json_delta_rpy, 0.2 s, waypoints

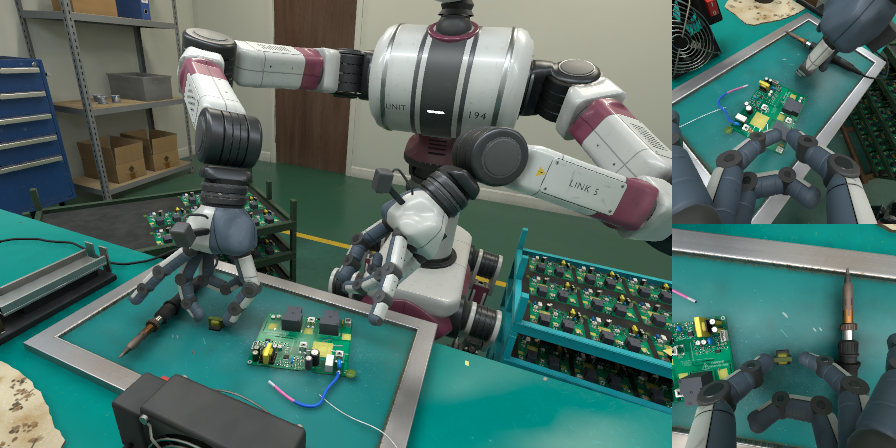R 757 -183 23, 32 8 -94, 21 -98 -1, 28, tips 0 -21 145, 23 102 129, 0 24 146, -23 -22 97. L 681 -19 82, 42 -57 -70, -77 -63 6, 4, tips 0 12 145, 23 -103 128, 0 -10 147, -23 22 97. Camera 1084 111 356, -85 -33 -42, -38 92 5

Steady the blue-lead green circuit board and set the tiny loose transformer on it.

{"right": {"position": {"x": 0.2, "y": 0.7, "z": -3.0}, "rotation": {"roll": 0.0, "pitch": -0.1, "yaw": 0.0}, "thumb": {"thumb_x": 0.0, "thumb_y": -0.4, "thumb_z": 0.0}, "index": {"index_x": 0.0, "index_y": -0.1, "index_z": 0.1}, "middle": {"middle_x": 0.0, "middle_y": 0.9, "middle_z": 0.7}, "ring": {"ring_x": 0.0, "ring_y": 0.1, "ring_z": -0.1}}, "left": {"position": {"x": 3.5, "y": -2.9, "z": -7.1}, "rotation": {"roll": 1.1, "pitch": 0.3, "yaw": 0.5}, "thumb": {"thumb_x": 0.0, "thumb_y": 0.6, "thumb_z": 0.9}, "index": {"index_x": 0.0, "index_y": -0.1, "index_z": 0.4}, "middle": {"middle_x": 0.0, "middle_y": 0.3, "middle_z": -0.1}, "ring": {"ring_x": 0.0, "ring_y": 0.1, "ring_z": -0.2}}}
